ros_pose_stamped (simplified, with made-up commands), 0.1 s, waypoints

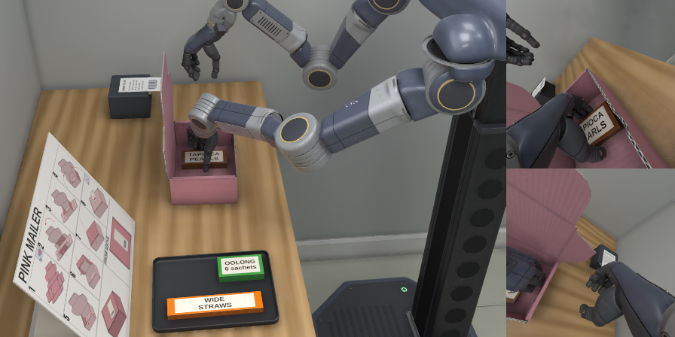R 518 -323 173, -15 1 -99, 96 -24 -15, 33, tips 15 23 124, 21 71 125, 4 70 125, -12 71 121, -27 74 109. L 527 -171 20, 12 0 -99, 5 100 0, 69, tips 15 -4 125, 21 -88 126, 4 -88 126, -13 -89 122, -27 -89 109. Base. Camera 558 1268 1080, -8 -79 -61, -99 10 1
right_pose: {position: {x: 0.5180, y: -0.3234, z: 0.1732}, orientation: {x: -0.785, y: -0.615, z: 0.057, w: 0.048}}
right_gripper: {position: 0.0327}
right_thumb: {thumb_x: 0.0149, thumb_y: 0.0229, thumb_z: 0.1241}
right_index: {index_x: 0.0206, index_y: 0.0708, index_z: 0.1252}
right_middle: {middle_x: 0.0043, middle_y: 0.0704, middle_z: 0.1253}
right_ring: {ring_x: -0.0122, ring_y: 0.0713, ring_z: 0.1214}
right_little: {little_x: -0.0273, little_y: 0.0735, little_z: 0.1091}
left_pose: {position: {x: 0.5272, y: -0.1713, z: 0.0197}, orientation: {x: 0.025, y: 0.998, z: -0.001, w: 0.061}}
left_gripper: {position: 0.0694}
left_thumb: {thumb_x: 0.0150, thumb_y: -0.0039, thumb_z: 0.1246}
left_index: {index_x: 0.0213, index_y: -0.0883, index_z: 0.1257}
left_middle: {middle_x: 0.0042, middle_y: -0.0882, middle_z: 0.1256}
left_ring: {ring_x: -0.0127, ring_y: -0.0893, ring_z: 0.1219}
left_little: {little_x: -0.0273, little_y: -0.0885, little_z: 0.1094}
base: {forward: 0.0000, left: 0.0000, turn_left: 0.000}

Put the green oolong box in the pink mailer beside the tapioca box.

right_pose: {position: {x: 0.5182, y: -0.3234, z: 0.1733}, orientation: {x: -0.784, y: -0.616, z: 0.059, w: 0.048}}
right_gripper: {position: 0.0326}
right_thumb: {thumb_x: 0.0150, thumb_y: 0.0229, thumb_z: 0.1241}
right_little: {little_x: -0.0273, little_y: 0.0740, little_z: 0.1091}
left_pose: {position: {x: 0.5276, y: -0.1713, z: 0.0208}, orientation: {x: 0.020, y: 0.998, z: -0.001, w: 0.061}}
left_gripper: {position: 0.0693}
left_thumb: {thumb_x: 0.0150, thumb_y: -0.0032, thumb_z: 0.1245}
left_index: {index_x: 0.0212, index_y: -0.0888, index_z: 0.1257}
left_middle: {middle_x: 0.0042, middle_y: -0.0889, middle_z: 0.1256}
left_ring: {ring_x: -0.0127, ring_y: -0.0899, ring_z: 0.1218}
left_little: {little_x: -0.0274, little_y: -0.0911, little_z: 0.1085}
base: {forward: -0.0004, left: 0.0000, turn_left: 0.000}
